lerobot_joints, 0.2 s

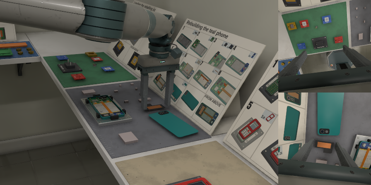R joints 84 32 -97 77 -93 78 -47, 708 -226 849, 0 0 -100, -100 -3 0, 76. L joints 99 48 -86 111 -80 98 -115, 555 247 1073, 0 0 -100, 0 -100 0, 128. Torso joints 711. Base. Camera 229 -1166 1314, 38 85 -38, 92 -39 4
{"right_j1.pos": 83.7, "right_j2.pos": 31.9, "right_j3.pos": -97.3, "right_j4.pos": 76.6, "right_j5.pos": -93.1, "right_j6.pos": 78.2, "right_j7.pos": -46.5, "right_grip.pos": 59, "left_j1.pos": 99.4, "left_j2.pos": 47.6, "left_j3.pos": -85.6, "left_j4.pos": 111.3, "left_j5.pos": -79.9, "left_j6.pos": 98.2, "left_j7.pos": -115.2, "left_grip.pos": 100, "t1.pos": 711.2, "forward.pos": 0.0, "left.pos": 0.0, "turn_left.pos": 0.0}

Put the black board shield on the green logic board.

{"right_j1.pos": 83.1, "right_j2.pos": 31.8, "right_j3.pos": -97.5, "right_j4.pos": 76.3, "right_j5.pos": -93.4, "right_j6.pos": 77.6, "right_j7.pos": -46.7, "right_grip.pos": 59, "left_j1.pos": 99.4, "left_j2.pos": 47.6, "left_j3.pos": -85.6, "left_j4.pos": 111.3, "left_j5.pos": -79.9, "left_j6.pos": 98.2, "left_j7.pos": -115.2, "left_grip.pos": 100, "t1.pos": 711.2, "forward.pos": 0.0, "left.pos": 0.0, "turn_left.pos": 0.0}
